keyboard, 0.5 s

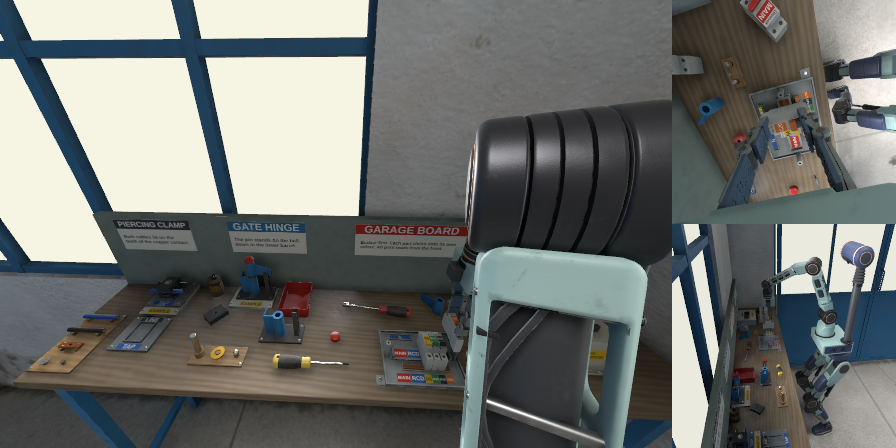R 301 484 417, 0 100 0, -4 0 -100, 44. Base. Camera 1505, 0 47 89, 100 0 0

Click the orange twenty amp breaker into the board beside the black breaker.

> f47 x11
